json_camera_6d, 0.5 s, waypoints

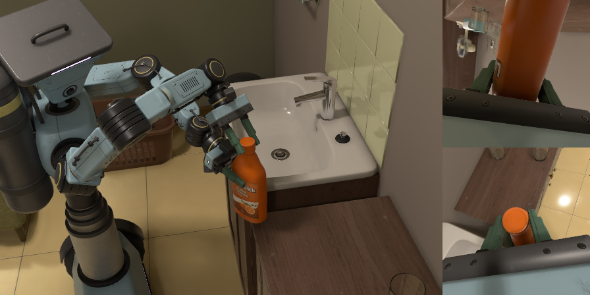R 69 -6 1394, 49 87 0, -78 44 -46, 41. L 79 77 1457, 69 60 -40, 71 -47 52, 63. Camera 1141, -6 -78 -62
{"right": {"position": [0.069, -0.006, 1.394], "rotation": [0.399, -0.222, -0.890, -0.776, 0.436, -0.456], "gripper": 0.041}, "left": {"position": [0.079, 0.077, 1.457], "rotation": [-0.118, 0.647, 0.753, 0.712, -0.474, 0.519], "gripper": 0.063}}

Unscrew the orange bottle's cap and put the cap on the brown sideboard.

{"right": {"position": [0.068, -0.006, 1.394], "rotation": [0.399, -0.227, -0.888, -0.777, 0.431, -0.459], "gripper": 0.066}, "left": {"position": [0.078, 0.076, 1.456], "rotation": [-0.112, 0.650, 0.751, 0.711, -0.476, 0.518], "gripper": 0.057}}
